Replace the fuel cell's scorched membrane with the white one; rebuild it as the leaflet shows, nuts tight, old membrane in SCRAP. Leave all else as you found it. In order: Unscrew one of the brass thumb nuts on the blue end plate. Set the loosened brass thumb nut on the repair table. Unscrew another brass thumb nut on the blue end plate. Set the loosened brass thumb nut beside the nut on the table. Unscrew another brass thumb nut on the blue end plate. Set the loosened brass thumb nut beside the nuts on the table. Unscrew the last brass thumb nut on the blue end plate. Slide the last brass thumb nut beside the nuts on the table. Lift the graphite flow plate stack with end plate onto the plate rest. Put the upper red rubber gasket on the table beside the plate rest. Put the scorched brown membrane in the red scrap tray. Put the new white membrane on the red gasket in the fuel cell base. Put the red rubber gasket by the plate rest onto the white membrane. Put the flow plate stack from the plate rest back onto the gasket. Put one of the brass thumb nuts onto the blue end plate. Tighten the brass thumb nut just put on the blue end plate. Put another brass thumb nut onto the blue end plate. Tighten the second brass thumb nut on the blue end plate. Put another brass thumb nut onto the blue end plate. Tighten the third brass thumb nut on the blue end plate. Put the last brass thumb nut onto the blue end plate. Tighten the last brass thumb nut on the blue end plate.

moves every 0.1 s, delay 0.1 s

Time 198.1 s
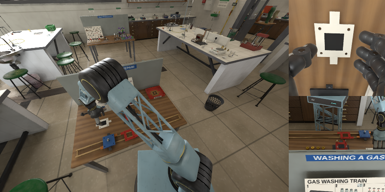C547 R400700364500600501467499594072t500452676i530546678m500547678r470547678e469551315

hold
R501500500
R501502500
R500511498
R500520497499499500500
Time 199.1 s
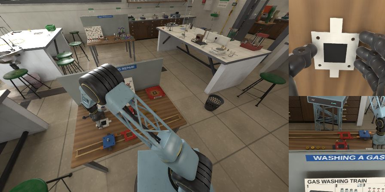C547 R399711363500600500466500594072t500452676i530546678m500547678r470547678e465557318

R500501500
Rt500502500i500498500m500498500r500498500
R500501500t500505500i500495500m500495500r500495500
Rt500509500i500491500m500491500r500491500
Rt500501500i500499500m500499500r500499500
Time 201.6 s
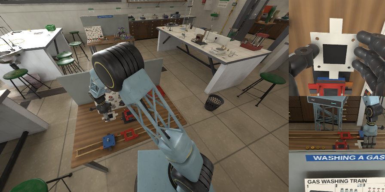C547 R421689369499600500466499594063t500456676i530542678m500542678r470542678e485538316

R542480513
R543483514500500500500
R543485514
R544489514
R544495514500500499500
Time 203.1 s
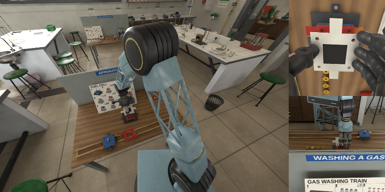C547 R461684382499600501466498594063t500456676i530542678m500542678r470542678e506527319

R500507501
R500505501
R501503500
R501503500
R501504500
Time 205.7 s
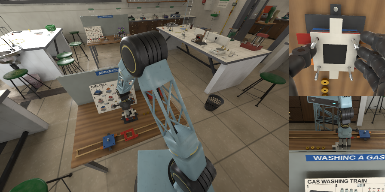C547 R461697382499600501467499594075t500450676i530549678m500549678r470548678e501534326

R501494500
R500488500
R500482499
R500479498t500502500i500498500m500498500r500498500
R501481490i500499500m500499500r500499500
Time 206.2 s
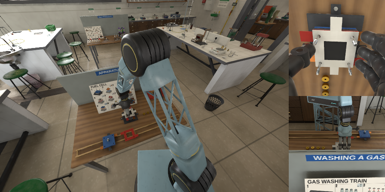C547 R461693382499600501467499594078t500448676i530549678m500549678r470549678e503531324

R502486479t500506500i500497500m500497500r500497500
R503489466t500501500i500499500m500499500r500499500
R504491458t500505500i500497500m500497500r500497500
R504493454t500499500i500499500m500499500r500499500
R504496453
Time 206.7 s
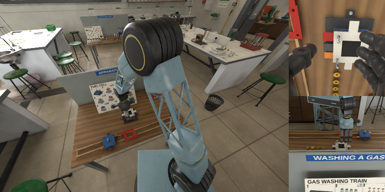C547 R462685369499600501467499594072t500452676i530547678m500547678r470547678e507524313

R504500453t500499500
R504504454
R504511455
R504517459500499499500
R503523468
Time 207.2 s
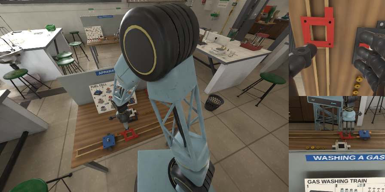C547 R464686344499600501467499594072t500451676i530547678m500546678r470547678e508518301

R502525479
R501522490
R500516496
R500508499
hold
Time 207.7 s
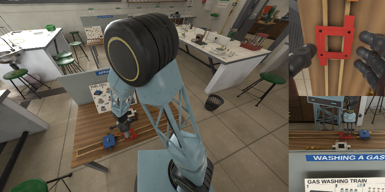C547 R465697334500600501466499594072t500451676i530547678m500546678r470547678e500522302

hold
R501510499499501500500
R501521499498501500500
R500524500
R500519500
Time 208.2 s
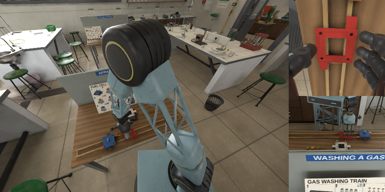C547 R465702334500600500467500594072t500451676i530547678m500546678r470547678e497525306

R501512499
R500507500
R500504500
hold
hold
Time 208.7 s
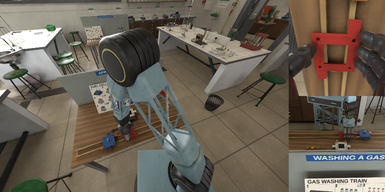C547 R465708334500600499467501594072t500451676i530547678m500546678r470546678e493529310

hold
Rt500503500i500496500m500496500r500497500
Rt500507500i500493500m500493500r500493500
Rt500510500i500490500m500490500r500490500
R501501500t500503500i500499500m500498500r500498500
Rt500508499i500497499m500497499r500497499
Rt500512498i500496499m500495499r500496499
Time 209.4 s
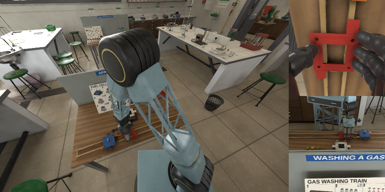C547 R465708334500600500467500594063t500455676i530541678m500541678r470542678e493529310

Rt500513498i500495499r500495499
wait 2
R500500500
R500499500
R500496500
R501493500
R501490500
R500487500
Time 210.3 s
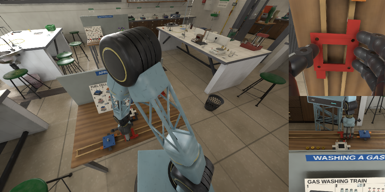C547 R465707334500600500467500594063t500455676i530542678m500542678r470542678e494528309

R500479503
R500472507
R499467517
R498465528500500500500
R497468537
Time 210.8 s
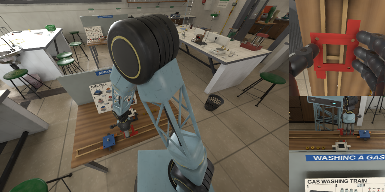C547 R465695337500600500467500594063t500455676i530542678m500542678r470542678e503521304

R496473542
R495480546e504502508
R495485548501500500500e500505512
R495490549e498508518
R496494549
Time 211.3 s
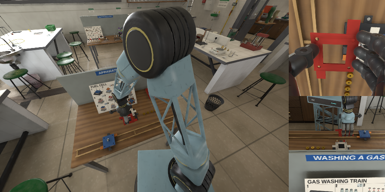C547 R463681360499600500467500594063t500455676i530542678m500542678r470542678e509520306

R496499544
R497504536501499500500
R498508524
R499510513
R500507504
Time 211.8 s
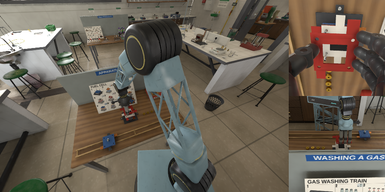C547 R461682380500600500466500594063t500455676i530542678m500542678r470542678e506526318

R500502501
hold
hold
R500503500
R500506501
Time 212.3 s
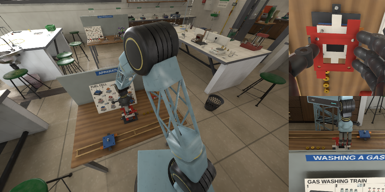C547 R461684382500600501466499594063t500455676i530542678m500542678r470542678e506527319

R500507501
R500505501
R500504500
R500503500
R500504500
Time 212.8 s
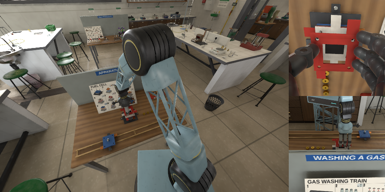C547 R460687382500600501466499594063t500455676i530542678m500542678r470542678e504529321

R500503500
R500502500
hold
hold
R501503500
R501506500
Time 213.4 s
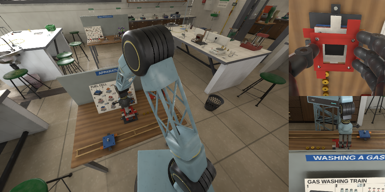C547 R460688382500600501466499594063t500455676i530542678m500542678r470542678e504529321

R500510500
R500512500
R500512500
R500510500
R500507500
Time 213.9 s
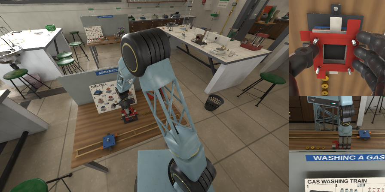C547 R460692382500600501466499594063t500455676i530542678m500542678r470542678e502532324

R500504500
R501502500
R501501500
R500501500t500508499i500498500m500497500r500497500
R500501500500501500500t500499500i500503500m500503500r500503500
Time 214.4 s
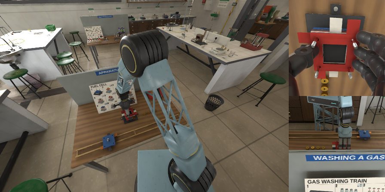C547 R460695382500600501466499594063t500455676i530542678m500542678r470542678e501533325

R500500500t500494500i500507500m500507500r500507500
Rt500492500i500508500m500508500r500507500
Ri500506500m500506500
Rt500496500
R500499500
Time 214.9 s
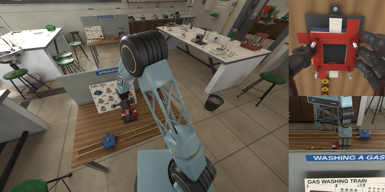C547 R460696382500600501467499594076t500450676i530549678m500549678r470549678e501533325

R501494500
R501488500
R500482499
R500478499
R500474500
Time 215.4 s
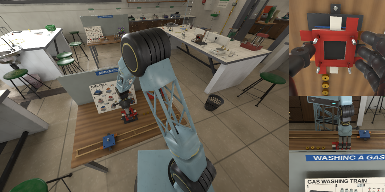C547 R460691382499600501467499594078t500448676i530550678m500550678r470549678e503531323

R500473500
R500477500
R500484500
R500492500
hold
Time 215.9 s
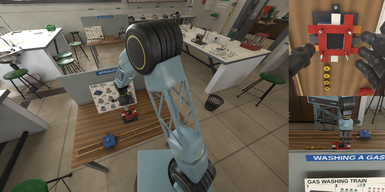C547 R460679382499600501467499594078t500448676i530550678m500550678r470549678e507525317

R500500500
hold
Rr500501500
Rt500494502i500510501m500506502r500510501
Rt500480504i500532500m500519503r500532500
Rt500467502i500551494m500532501r500554493
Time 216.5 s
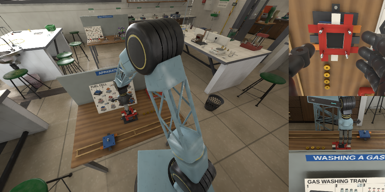C547 R460679382500600501467499594084t500446677i530554679m500553679r470554679e507525317

Rt500469499i500556484m500534498r500560482
Rt500474496i500540484r500537485
Ri500524486r500520487
Ri500514489r500511491
Rt500498499
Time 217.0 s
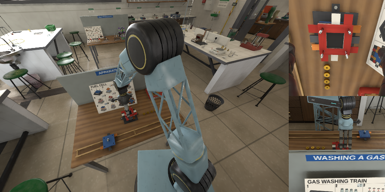C547 R460679382500600501467499594152t500408676i530619662m500590678r470617663e507525317

R500500498r500506495
R495500489i500503497
R488500478i500503497
R482503466i500503497
R479507459i500503497
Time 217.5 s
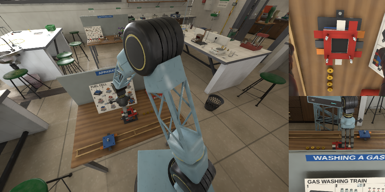C547 R458679377499600501467499594152t500408676i530620661m500590678r470625657e507524314

R478510456499500500500i500503497
R478510455i500503497
R478510455i500503497
R477511455
R477512456
